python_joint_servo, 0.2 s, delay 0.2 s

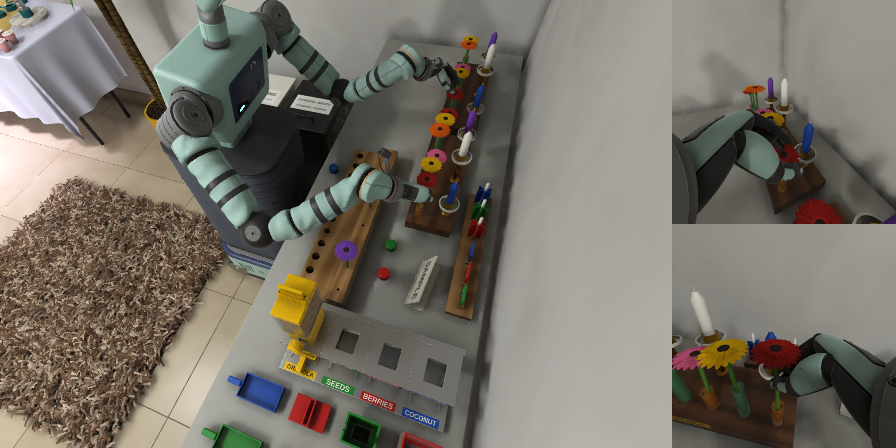R joints 53 36 -25 90 62 -65 81, 659 -106 146, 14 67 -73, 98 -18 3, 0, tips 13 32 105, 18 45 106, 3 43 106. L joints 51 9 3 96 5 -114 135, 660 284 189, 71 -5 -70, -7 -100 0, 29, tips 12 -19 105, 18 -60 106, 3 -60 105. Torso joints 191. Base. Camera 693 -711 898, -25 49 -84, 94 35 -7
right.servo_j([0.931, 0.631, -0.443, 1.567, 1.087, -1.143, 1.420])
right.gripper.move(0.000)
right.move_thumb(0.013, 0.032, 0.105)
right.move_index(0.018, 0.045, 0.106)
right.move_middle(0.003, 0.043, 0.106)
left.servo_j([0.884, 0.153, 0.057, 1.678, 0.094, -1.994, 2.349])
left.gripper.move(0.029)
left.move_thumb(0.012, -0.019, 0.105)
left.move_index(0.018, -0.060, 0.106)
left.move_middle(0.003, -0.060, 0.105)
torso.move(0.191)
base.move(0.000, 0.000, 0.000)

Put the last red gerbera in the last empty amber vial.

right.servo_j([0.875, 0.596, -0.461, 1.514, 1.024, -1.037, 1.346])
right.move_thumb(0.013, 0.038, 0.103)
right.move_index(0.017, 0.042, 0.104)
right.move_middle(0.004, 0.041, 0.105)
left.move_thumb(0.013, -0.019, 0.105)
